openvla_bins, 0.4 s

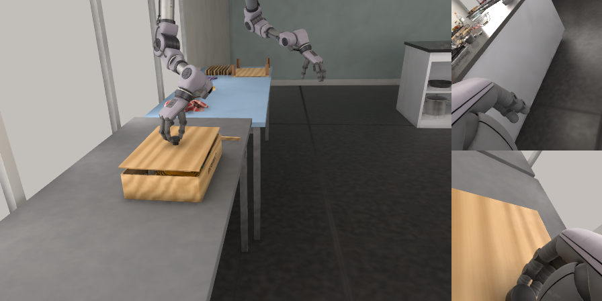R -181 -47 1247, 3 92 38, -75 28 -60, 24, tips 15 27 124, 22 67 125, 5 66 125, -12 42 56, -28 40 52. L 447 -378 1811, 3 92 38, -66 -27 70, 96, tips 15 10 123, 26 -104 125, 5 -104 125, -11 -40 66, -27 -38 59. Base. Camera 573, -4 -92 -38

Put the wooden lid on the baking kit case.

130 137 132 128 131 129 25 128 128 128 128 128 128 128 128 128 128 128 128 128 128 128 128 128 128 128 128 128 255 128 128 128 128 128 128 128 128 128 128 128 128 128 128 128 128 128 128
